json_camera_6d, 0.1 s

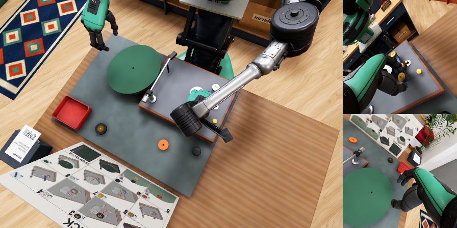R -206 -249 657, 6 30 95, -47 85 -24, 50, tips 15 14 124, 24 79 125, 6 79 125, -10 40 66, -22 39 60. L 109 -8 672, 5 30 95, -49 84 -24, 33, tips 15 -23 124, 23 -71 126, 6 -71 126, -10 -41 64, -21 -39 59. Base. Camera 1588, -6 -30 -95
{"right": {"position": [-0.206, -0.249, 0.657], "rotation": [0.881, 0.433, -0.191, -0.470, 0.849, -0.241], "gripper": 0.050, "thumb": [0.015, 0.014, 0.124], "index": [0.024, 0.079, 0.125], "middle": [0.006, 0.079, 0.125], "ring": [-0.010, 0.040, 0.066], "little": [-0.022, 0.039, 0.060]}, "left": {"position": [0.109, -0.008, 0.672], "rotation": [0.870, 0.455, -0.192, -0.491, 0.838, -0.240], "gripper": 0.033, "thumb": [0.015, -0.023, 0.124], "index": [0.023, -0.071, 0.126], "middle": [0.006, -0.071, 0.126], "ring": [-0.010, -0.041, 0.064], "little": [-0.021, -0.039, 0.059]}, "base": [0.000, 0.000, 0.000]}

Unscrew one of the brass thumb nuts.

{"right": {"position": [-0.206, -0.249, 0.658], "rotation": [0.881, 0.433, -0.191, -0.470, 0.849, -0.241], "gripper": 0.050, "thumb": [0.015, 0.014, 0.124], "index": [0.024, 0.080, 0.125], "middle": [0.006, 0.079, 0.125], "ring": [-0.010, 0.040, 0.066], "little": [-0.021, 0.039, 0.060]}, "left": {"position": [0.109, -0.008, 0.671], "rotation": [0.518, 0.803, -0.295, -0.854, 0.507, -0.119], "gripper": 0.033, "thumb": [0.015, -0.022, 0.124], "index": [0.023, -0.071, 0.126], "middle": [0.006, -0.071, 0.126], "ring": [-0.010, -0.041, 0.065], "little": [-0.021, -0.039, 0.059]}, "base": [0.000, 0.000, 0.000]}
